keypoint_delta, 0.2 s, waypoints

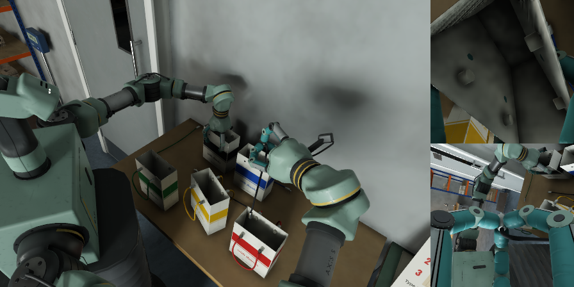R 136 429 472, -34 34 88, 4 94 -35, 6, tips 0 -12 133, 10 4 133, -9 4 133. L 60 805 877, 0 100 0, 72 0 69, 83, tips 0 58 147, 38 -25 146, -38 -25 146. Base. Camera 1801, 4 68 73, 100 -6 0

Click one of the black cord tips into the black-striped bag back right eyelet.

R500500500500496502500504498t500517487i475487475m524487477 L500488500487500488513500513t500485499i494508499m506509498 B500500500
